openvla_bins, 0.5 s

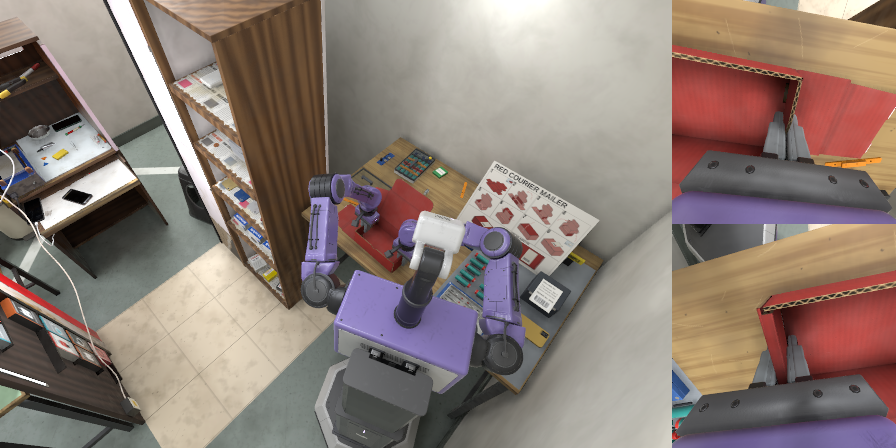R 268 148 1464, 1 58 82, -68 -60 42, 14. L 126 16 1545, 0 57 82, -68 -60 42, 6. Base. Camera 1442, 0 -58 -82

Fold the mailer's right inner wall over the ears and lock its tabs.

128 129 130 128 128 128 28 128 128 128 128 128 128 0 128 128 128
